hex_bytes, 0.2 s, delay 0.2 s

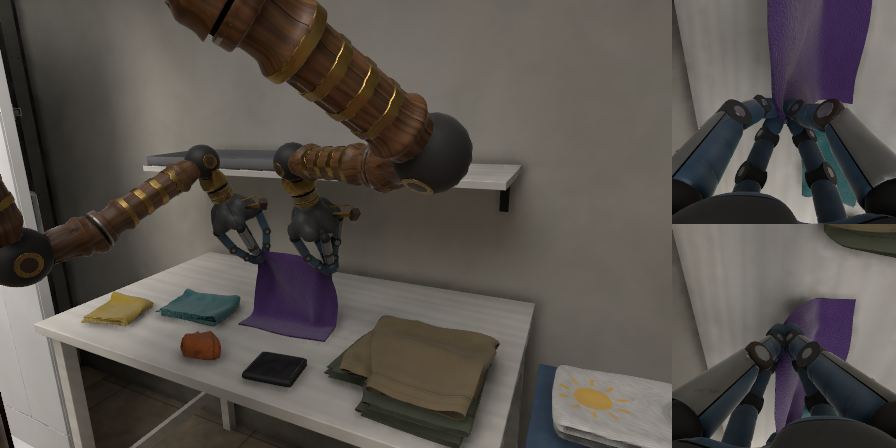R -27 371 1045, 25 93 28, -90 33 -28, 1, tips 0 -7 182, 9 1 183, 3 13 182, -12 0 181. L -219 371 1135, 37 90 22, 31 10 -95, 2, tips 0 11 180, 14 -4 181, 1 -10 183, -12 4 182. Base. Camera 545, -1 25 97, 100 3 0

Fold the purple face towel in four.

7BE7CE8AB81C7E4804FFF8008008008008008008008008008008008008217A08AE81E81980CFFF800800800800800800800800800800800800800800800
